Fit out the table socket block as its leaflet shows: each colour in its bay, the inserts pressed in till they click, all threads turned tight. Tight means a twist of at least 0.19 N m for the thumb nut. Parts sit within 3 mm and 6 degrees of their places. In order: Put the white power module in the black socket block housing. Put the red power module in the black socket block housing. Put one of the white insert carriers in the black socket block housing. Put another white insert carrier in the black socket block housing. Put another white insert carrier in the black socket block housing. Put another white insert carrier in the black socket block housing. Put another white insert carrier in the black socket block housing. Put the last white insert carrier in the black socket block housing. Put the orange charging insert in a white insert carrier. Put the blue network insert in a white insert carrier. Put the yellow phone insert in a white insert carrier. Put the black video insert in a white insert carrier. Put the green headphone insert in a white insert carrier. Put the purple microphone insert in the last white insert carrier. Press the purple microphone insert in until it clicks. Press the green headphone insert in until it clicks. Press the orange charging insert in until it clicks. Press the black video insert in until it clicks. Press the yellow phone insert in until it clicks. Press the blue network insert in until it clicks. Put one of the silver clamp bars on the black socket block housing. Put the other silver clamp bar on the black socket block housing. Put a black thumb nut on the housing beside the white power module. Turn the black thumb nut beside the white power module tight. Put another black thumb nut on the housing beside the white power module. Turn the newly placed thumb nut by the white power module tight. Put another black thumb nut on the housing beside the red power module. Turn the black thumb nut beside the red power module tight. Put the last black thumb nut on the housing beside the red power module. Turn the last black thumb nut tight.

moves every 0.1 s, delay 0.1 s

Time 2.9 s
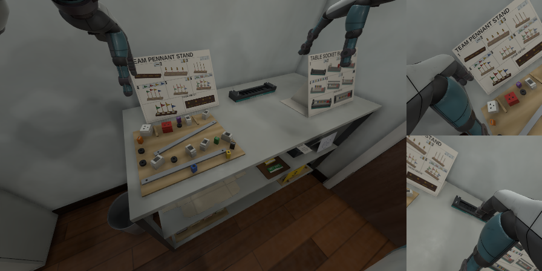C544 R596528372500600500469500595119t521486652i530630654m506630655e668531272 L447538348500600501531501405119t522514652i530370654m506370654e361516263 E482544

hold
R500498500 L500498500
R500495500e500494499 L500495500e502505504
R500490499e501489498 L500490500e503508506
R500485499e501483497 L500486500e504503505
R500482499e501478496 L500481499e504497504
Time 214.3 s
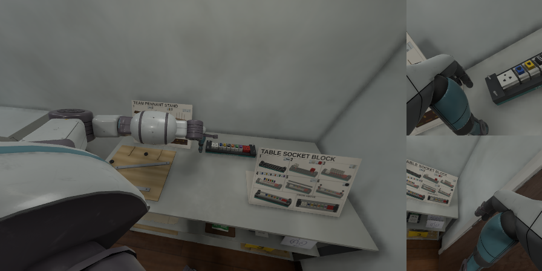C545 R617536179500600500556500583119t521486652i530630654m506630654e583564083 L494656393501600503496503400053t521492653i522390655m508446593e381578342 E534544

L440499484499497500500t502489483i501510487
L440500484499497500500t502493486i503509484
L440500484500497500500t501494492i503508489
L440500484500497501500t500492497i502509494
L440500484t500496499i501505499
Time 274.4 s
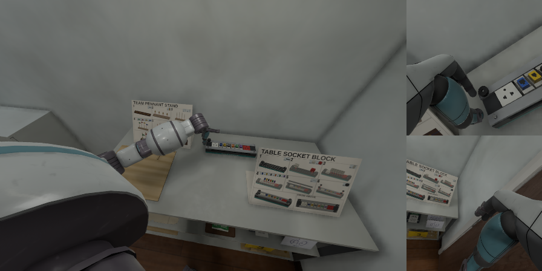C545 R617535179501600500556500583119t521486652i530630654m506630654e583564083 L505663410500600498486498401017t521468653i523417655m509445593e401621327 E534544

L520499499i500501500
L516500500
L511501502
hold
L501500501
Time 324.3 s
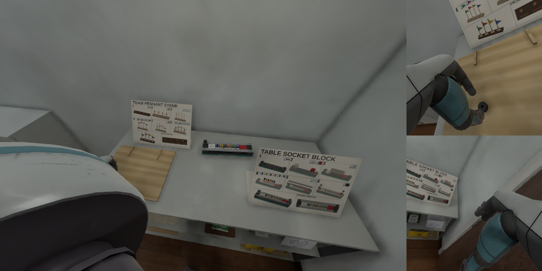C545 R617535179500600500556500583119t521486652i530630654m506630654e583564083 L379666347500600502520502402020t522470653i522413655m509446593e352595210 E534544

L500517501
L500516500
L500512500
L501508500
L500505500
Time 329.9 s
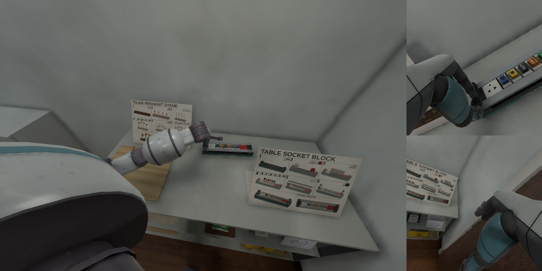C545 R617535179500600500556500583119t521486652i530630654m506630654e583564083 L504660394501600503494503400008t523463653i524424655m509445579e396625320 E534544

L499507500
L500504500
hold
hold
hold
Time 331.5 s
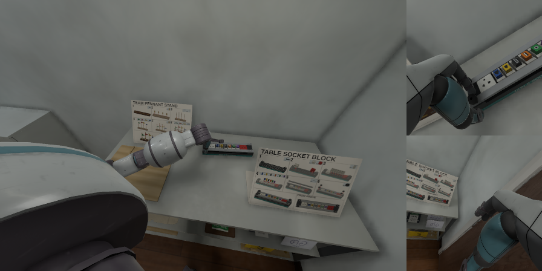C545 R617535179500600500556500583119t521486652i530630654m506630654e583564083 L506663390500600499493499400021t522468653i522410656m509445579e398627319 E534544

L493500475i501511498
L477499486i501509499
L469499501i500501500m500501503e470483495
L477500517i500497501m500500507e481484502
L491501526t499500500m500500507
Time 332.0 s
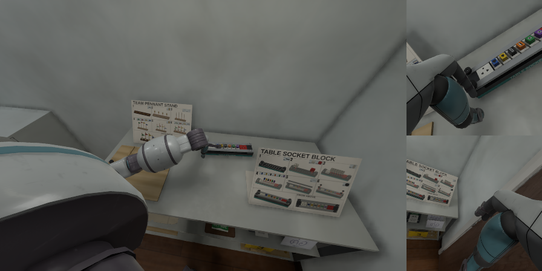C544 R617535179500600500556500583119t521486652i530630654m506630654e583564083 L500663383500600499493499400015t522467653i523420654m509445580e390624315 E534544

L506500522m500500503
L516501511m500502505
L519499503m500502505
L519499497
L518500491m500499502
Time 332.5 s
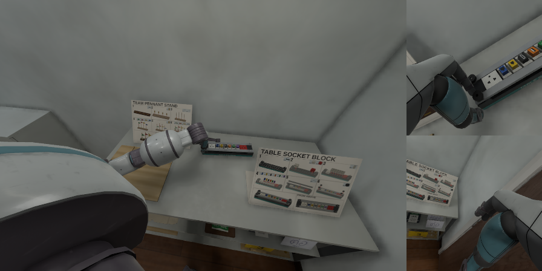C545 R617535179500600500556500583119t521486652i530630654m506630654e583564083 L503663391500600498494498400018t521467653i522412656m509447590e397626319 E534544

L515501485i501507499m500499502
L505500477i501509498
L493500474i500509498m499499501
L478499485i500507499e474489492
L470500500i500501500
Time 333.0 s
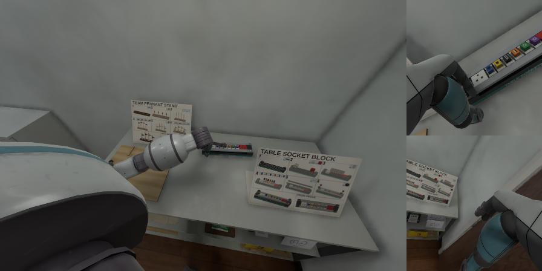C545 R617535179500600500556500583119t521486652i530630654m506630654e583564083 L506663383500600498493498400015t521468653i523418654m509446592e397628316 E534544

L476500516i500498501
L490501526i499497501
L506500522
L516500511
L519500503i500499500
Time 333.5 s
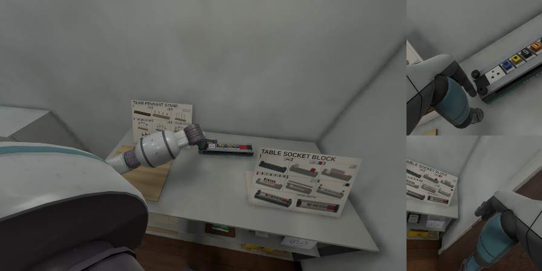C545 R617535179500600500556500583119t521486652i530630654m506630654e583564083 L499663391500600498493498400016t521467653i523416655m508446592e393624318 E534544

L519500497i500501499
L518500490
L515500485i501507499
L506500477i501509499
L493500474i501510498e486497492
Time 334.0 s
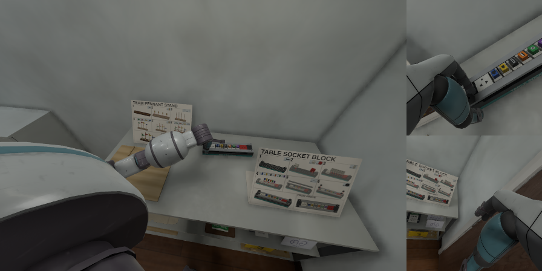C545 R617535179500600500556500583119t521486652i530630654m506630654e583564082 L508663387500600498493498400019t521467653i522411656m508446592e399628317 E534544

L477500485i501508498
L469500500i500501500
L477501516i499497501
L491501526
L506500522
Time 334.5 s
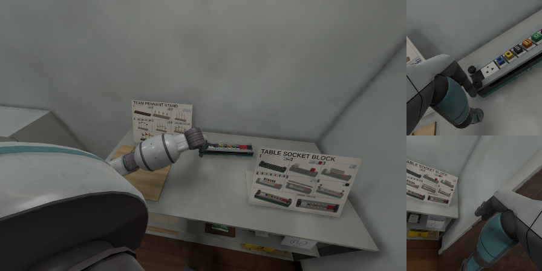C544 R617535179501600500556500583119t521486652i530630654m506630654e584564083 L498663387500600499493499400016t521467653i523417655m508446592e390623317 E534544

L516500511
L519499503
L518499497
L518500490
L515501484i501506499
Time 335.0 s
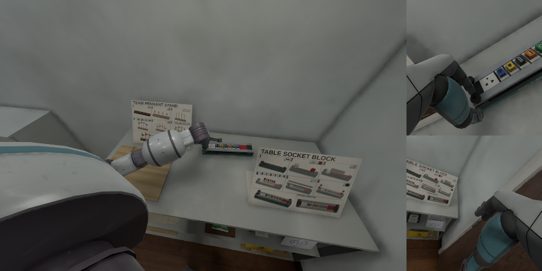C545 R617535179500600500556500583119t521486652i530630654m506630654e583564083 L505663391500600498493498400019t521467653i522411656m508446592e399627319 E534544

L505501477i501508499e497502495
L493500475i501509499
L478499485i500508499
L469500499i500503499
L476500516i500498500
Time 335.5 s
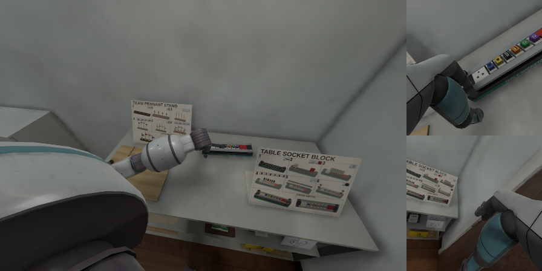C544 R617536179500600500556500583119t521486652i530630654m506630654e583564083 L502663383500600499493499400015t521468653i523420655m508446592e390624316 E534544

L490501526
L506501522i499497501
L516500511
L519499503
L519500497
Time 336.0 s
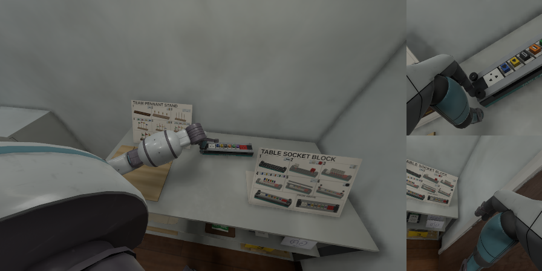C545 R617535179500600500556500583119t521486652i530630654m506630654e583564083 L500663391500600498493498400016t521467653i522416655m508446592e393624318 E534544

L518501490i501503499
L514500484i501506499e508505500
L505500477i501508498
L493500475i501509498
L478500485i500507498
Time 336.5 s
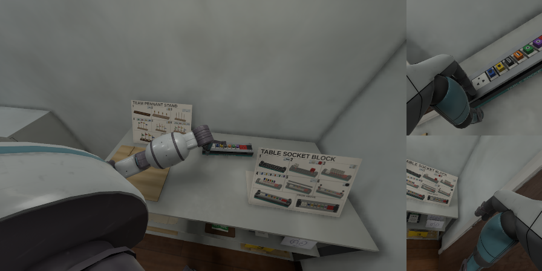C545 R617536179500600500556500583119t521486652i530630654m506630654e583564083 L507663385500600498493498400016t521467653i523416655m508446592e396627317 E534544

L469499500i500501500
L476500516i499498501
L490501525i499497501
L506501522
L516500511
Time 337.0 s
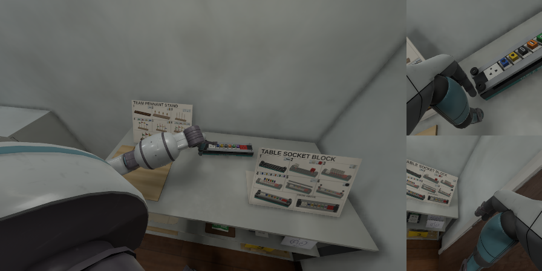C544 R617535179501600500556500583119t521486652i530630654m506630654e584564083 L498663389500600498493498400016t521467653i523417655m508446592e390623316 E534544

L519500503
L519500497i500501500e516506506
L518500491
L514500485i501506499
L505501477i501508499
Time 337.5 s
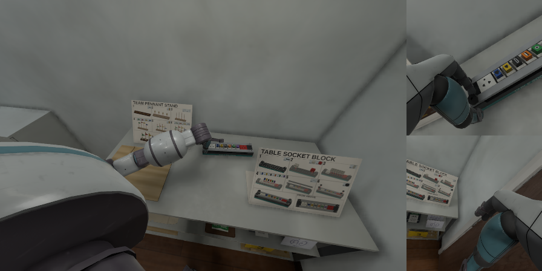C545 R617535179500600500556500583119t521486652i530630654m506630654e583564083 L507663390500600498493498400019t521467653i522411656m508446592e399627319 E534544

L493500474i501509498
L478500484i500508498
L469500500i500502499
L476500516i499498501
L490500525i499497501
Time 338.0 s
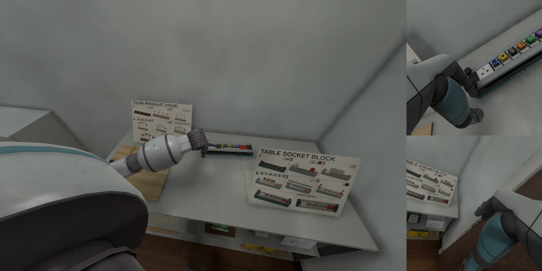C544 R617535179500600500556500583119t521486652i530630654m506630654e583564083 L500663384500600499493499400015t521468653i523420654m508446592e391624316 E534544

L506501522
L517501512i500499500e517505510
L524500506
L526499504
L518500501
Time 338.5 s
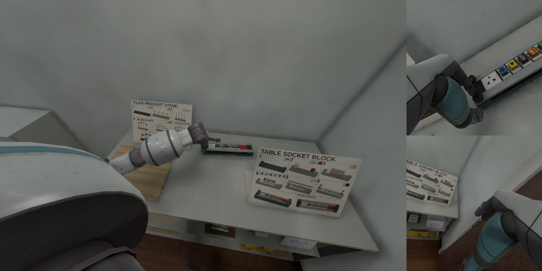C545 R617535179500600500556500583119t521486652i530630654m506630654e583564083 L503663392500600498493498400017t521467653i522414655m508446592e396625319 E534544

hold
L500500500
hold
hold
hold
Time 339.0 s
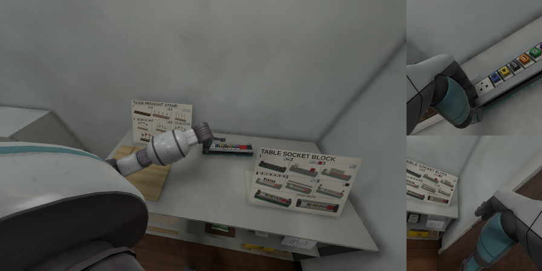C545 R617535179500600500556500583119t521486652i530630654m506630654e583564083 L508663393500600498493498400016t521467653i523416655m508446592e401627321 E534544

L495499497
L492499493500501500500
L499499489
L507500485
L503501478i500505499
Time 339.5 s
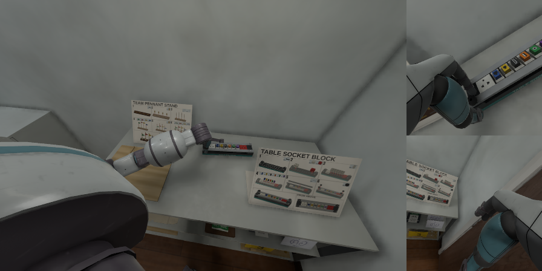C545 R617535179500600500556500583119t521486652i530630654m506630654e583564083 L507663390500600499492499400019t521467653i523411655m508446592e399627319 E534544

L493501475i500507499
L478500485i500508499
L469500500e471483495
L476500516i499500500
L490501526i499498500
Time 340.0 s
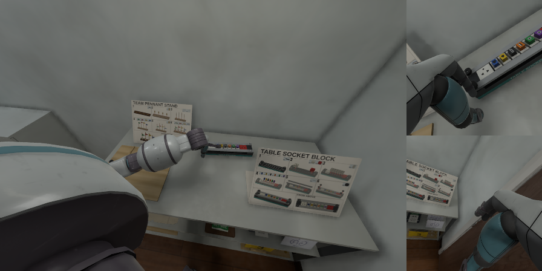C544 R617535179500600500556500583119t521486652i530630654m506630654e583564083 L499663384500600499492499400015t521468653i523419654m508446592e389622316 E534544

L506501522i500498500
L516500512
L519499503
L519499497
L518500491
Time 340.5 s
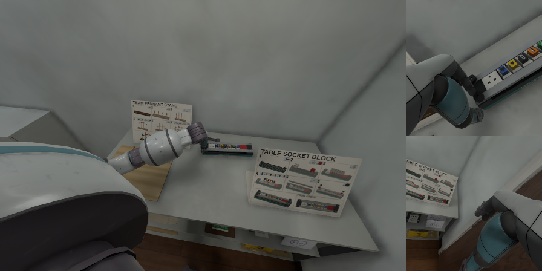C545 R617535179500600500556500583119t521486652i530630654m506630654e583564083 L503663392500600498493498400018t521467653i522413655m508446592e396625319 E534544

L515501484i501505500
L505501477i501507499
L493500474i500508499e486498491
L478500485i500507499e474489492
L469500500
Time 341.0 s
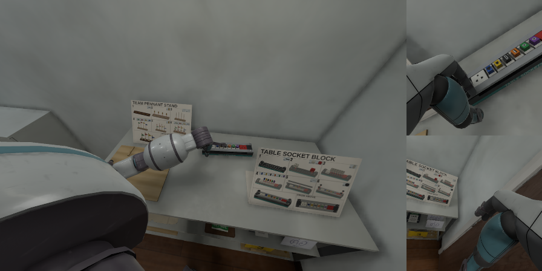C545 R617536179500600500556500583119t521486652i530630654m506630654e583564083 L505663383500600499492499400016t521468653i523418655m508446592e393625316 E534544

L476500516i500499500
L490500526i499497500
L506501522
L516501512
L519500503
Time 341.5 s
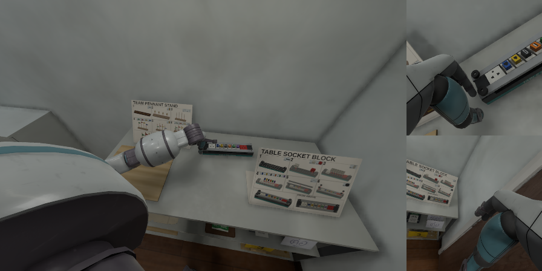C545 R617535179500600500556500583119t521486652i530630654m506630654e583564083 L498663391500600498492498400016t521467653i523417655m508446592e391622318 E534544

L518499497i500501500
L517499490
L515500484i501505500
L505501478i501508499e498502495
L493501475i501509499e485497491
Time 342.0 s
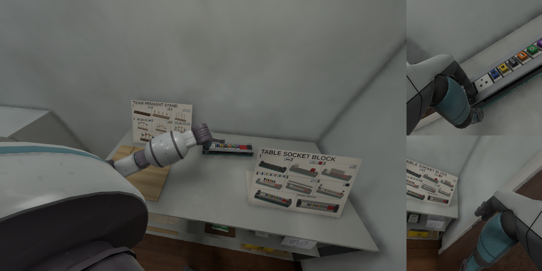C545 R617535179500600500556500583119t521486652i530630654m506630654e583564083 L508663388500600498492498400019t521467653i523411656m508446592e398627318 E534544

L478500485i500508498e475490491
L468500499
L475500516i499498500
L490500525
L506501521i499497501
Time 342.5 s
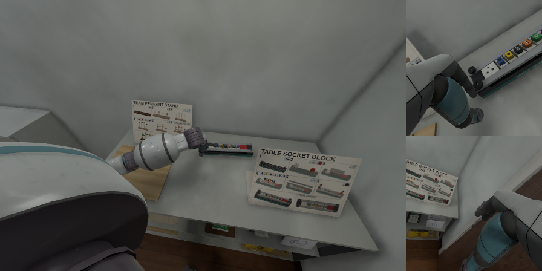C544 R617535179501600500556500583119t521486652i530630654m506630654e584564083 L498663387500600498492498400015t521468653i523419654m508446592e390622317 E534544

L516500512
L519500503i500499500
L519499497
L517500491
L515500484i501505499
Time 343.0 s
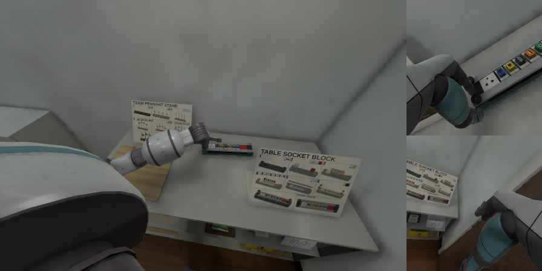C545 R617535179500600500556500583119t521486652i530630654m506630654e583564083 L504663392500600498493498400018t521467653i522412655m508446592e397625319 E534544

L505501477i501507499
L493501475i501508499e485498491
L478500485i500507499e474489492
L469499500e470483494
L476500516i499499500
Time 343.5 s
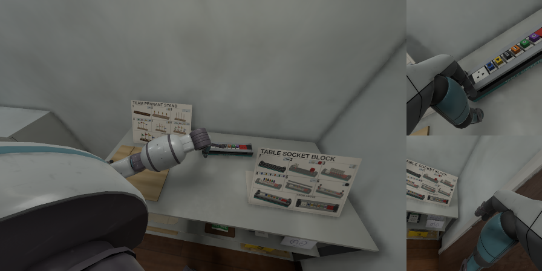C544 R617535179500600500556500583119t521486652i530630654m506630654e583564083 L502663383500600499492499400015t521468653i523419654m508446592e390623316 E534544

L489501525i499497500
L505501521
L516500512
L520499503
L519499497i500501500
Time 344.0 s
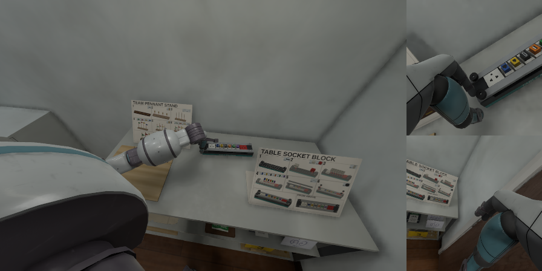C545 R617535179500600500556500583119t521486652i530630654m506630654e583564083 L501663392500600498492498400017t521467653i522414655m508446592e395624319 E534544

L517500491
L514501485i501505500
L505501477i501507500
L493501474i501508499e486498491
L478500484i500508499e474489492
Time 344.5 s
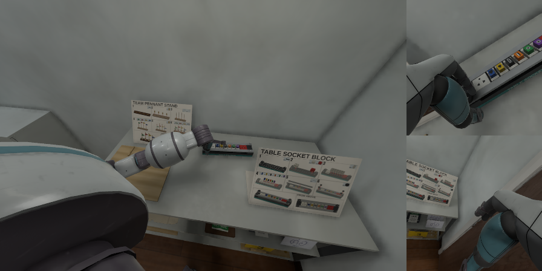C545 R617536179500600500556500583119t521486652i530630654m506630654e583564083 L507663385500600498492498400017t521467653i523414656m508446592e396627317 E534544

L468500500i499503499
L476500516i499498500
L490501526
L506501522
L516500511
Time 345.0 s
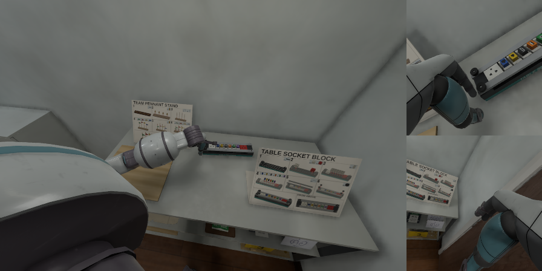C545 R617535179501600500556500583119t521486652i530630654m506630654e584564083 L498663390500600498492498400016t521467653i523417655m508446592e391622318 E534544

L519499503i500499500
L518499497
L517500491
L515501485i501505499
L505501477e498503495
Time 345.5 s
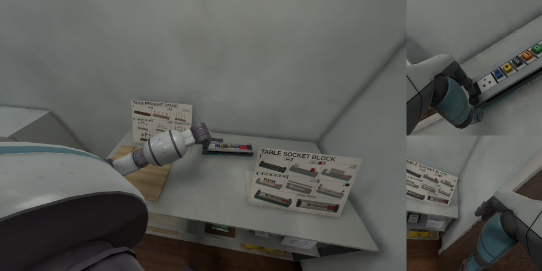C545 R617535179500600500556500583119t521486652i530630654m506630654e583564083 L506663391500600498493498400019t521467653i522411655m508446592e398626320 E534544

L492500474i500507499e485497491
L478500485i500505499e475490491
L468500500
L476501516i500499500
L490501526
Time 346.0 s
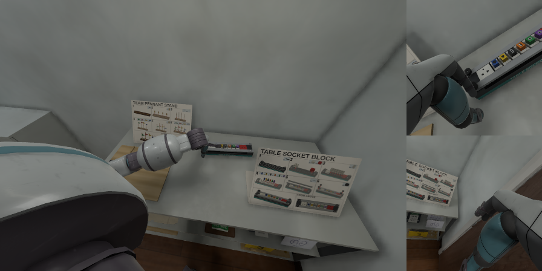C544 R617535179500600500556500583119t521486652i530630654m506630654e583564083 L499663384500600499492499400015t521468653i523419654m508446592e389622317 E534544

L506501521i499498501
L516500512
L520499504
L520499501
L516500501
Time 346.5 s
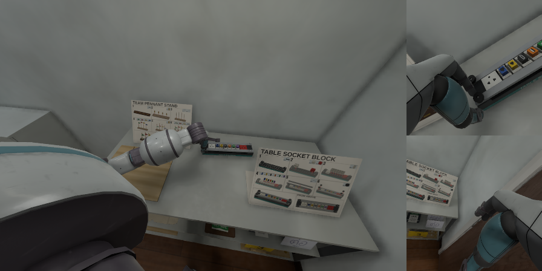C545 R617535179500600500556500583119t521486652i530630654m506630654e583564083 L503663392500600498492498400017t521467653i522414656m508446592e397625320 E534544

L511500503
L506500503i500502499
L502500501i500501500
hold
Li500499500
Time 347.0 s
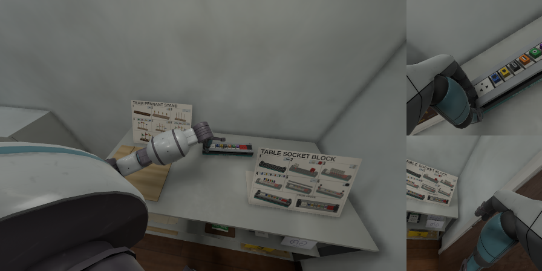C545 R617535179500600500556500583119t521486652i530630654m506630654e583564083 L508663393500600498492498400016t521467653i523417655m508446592e400626321 E534544

L498500500500500499500t500501500
L490501502502499495500
L483502504504498490500e470492485
L485502502503497484500
L491501501500497480500
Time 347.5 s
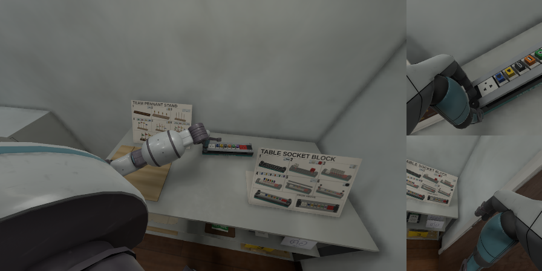C545 R617535179500600500556500583119t521486652i530630654m506630654e583564083 L503663394510599502494502400017t521468653i523416655m508446592e390624315 E534544

L495504500499497484500
L497505500500498490500
L500504500
hold
hold
